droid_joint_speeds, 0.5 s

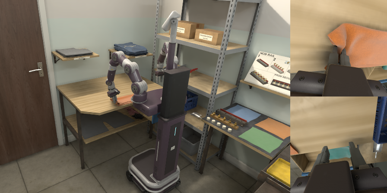R joints 25 31 9 103 -2 40 -23, 412 -357 917, -6 0 -100, 0 -100 0, 51. L joints 10 36 20 107 38 25 -46, 415 195 825, 1 -26 -97, 0 -97 26, 8. Torso joints 677. Base. Camera -1127 1117 1744, 69 -58 -43, -62 -78 6

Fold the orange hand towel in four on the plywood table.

[0.00, 0.00, 0.00, 0.00, 0.00, 0.00, 0.00, 0.46, -0.21, -0.09, -0.16, 0.17, -0.50, -0.10, 0.68, 0.95, 0.000, 0.000, 0.000, 0.000]
